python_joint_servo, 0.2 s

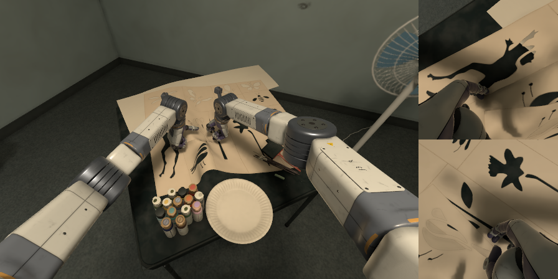R joints 71 8 -91 37 81 -58 113, 719 -52 46, 10 70 -71, 25 -71 -66, 36, tips 21 44 80, 20 97 125, 6 94 125, -10 40 66, -22 39 60. L joints 57 1 -48 45 35 -83 145, 697 41 54, 35 -56 -75, 24 -72 65, 96, tips 15 12 123, 24 -106 124, 7 -103 125, -10 -40 66, -21 -39 60. Torso joints 665. Base. Head -5 48. Camera 122 -6 666, 67 -6 -74, -9 -100 0
right.servo_j([1.235, 0.138, -1.580, 0.641, 1.412, -1.013, 1.968])
right.gripper.move(0.036)
right.move_thumb(0.021, 0.044, 0.080)
right.move_index(0.020, 0.097, 0.125)
right.move_middle(0.006, 0.094, 0.125)
right.move_ring(-0.010, 0.040, 0.066)
right.move_little(-0.022, 0.039, 0.060)
left.servo_j([0.990, 0.022, -0.836, 0.778, 0.618, -1.447, 2.523])
left.gripper.move(0.096)
left.move_thumb(0.015, 0.012, 0.123)
left.move_index(0.024, -0.106, 0.124)
left.move_middle(0.007, -0.103, 0.125)
left.move_ring(-0.010, -0.040, 0.066)
left.move_little(-0.021, -0.039, 0.060)
torso.move(0.665)
base.move(0.000, 0.000, 0.000)
head.move(-0.088, 0.837)

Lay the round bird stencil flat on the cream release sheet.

right.servo_j([1.211, 0.093, -1.550, 0.549, 1.453, -1.002, 1.890])
right.move_thumb(0.021, 0.044, 0.081)
right.move_index(0.020, 0.098, 0.125)
right.move_middle(0.004, 0.093, 0.125)
right.move_ring(-0.010, 0.040, 0.067)
left.servo_j([0.966, 0.022, -0.806, 0.758, 0.650, -1.358, 2.477])
left.move_index(0.024, -0.105, 0.124)
left.move_middle(0.007, -0.097, 0.127)
torso.move(0.664)
